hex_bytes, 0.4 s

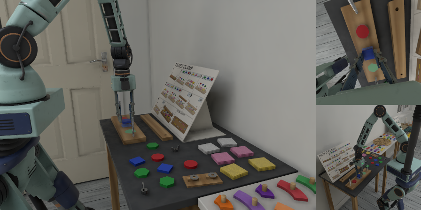R -151 325 1012, 0 100 0, 94 0 33, 37. Base. Camera 386, -1 26 96, 100 3 0

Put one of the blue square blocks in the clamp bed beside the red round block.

80E8038B57F88077FEC62800800800
